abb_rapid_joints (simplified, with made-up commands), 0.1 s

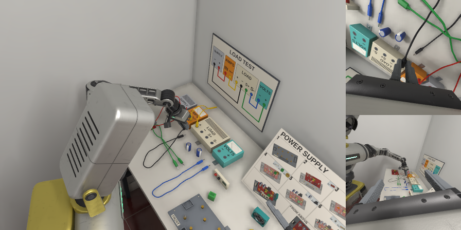R joints 51 36 -13 93 -49 87 -68, 423 -140 1271, -17 98 -7, 90 18 40, 110. L joints -29 82 19 108 -106 61 -122, 412 462 958, 39 -1 -92, -60 75 -27, 12. Torso joints 475. Base. Camera 173 -401 1961, 14 68 -72, 98 -20 0
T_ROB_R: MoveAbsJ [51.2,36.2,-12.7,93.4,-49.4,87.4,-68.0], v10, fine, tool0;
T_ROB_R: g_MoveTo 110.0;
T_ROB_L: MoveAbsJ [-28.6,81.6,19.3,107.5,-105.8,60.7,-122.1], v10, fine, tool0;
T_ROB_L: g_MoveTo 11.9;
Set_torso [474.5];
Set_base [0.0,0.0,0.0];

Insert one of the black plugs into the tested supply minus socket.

T_ROB_R: MoveAbsJ [51.2,36.2,-12.7,93.5,-49.4,87.3,-67.9], v10, fine, tool0;
T_ROB_L: MoveAbsJ [-26.8,71.4,31.7,103.8,-99.6,69.4,-118.9], v500, fine, tool0;
T_ROB_L: g_MoveTo 0.0;
Set_base [0.1,0.0,0.0];
